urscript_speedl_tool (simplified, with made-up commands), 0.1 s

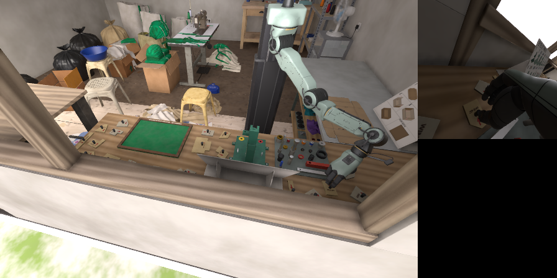R 598 811 513, 0 100 0, -90 0 -44, 25, tips 20 34 149, 31 78 151, 8 78 150, -13 48 80. Base. Camera 886, -2 70 71, 100 2 0

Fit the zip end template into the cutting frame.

speedl(in_tool([-0.010, -0.005, 0.084, 0.00, 0.00, 0.00]), a=5)
rq_move(203)
set_thumb([0.001, 0.012, 0.000])
set_index([0.000, -0.021, -0.010])
set_middle([0.000, 0.000, 0.000])
set_ring([0.000, 0.000, 0.000])
set_base([0.000, 0.000, 0.00])
